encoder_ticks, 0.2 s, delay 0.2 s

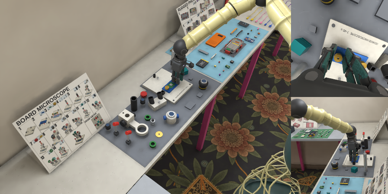R joints 128 51 26 100 -69 -56 -127, 730 -449 56, 0 1 -100, 41 91 1, 30. Torso joints 579. Camera 677 793 1204, 13 -67 -73, -98 -20 0
3501,2631,2346,3182,1262,1411,605,30,579

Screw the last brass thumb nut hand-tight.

3509,2610,2322,3180,1284,1433,784,19,579
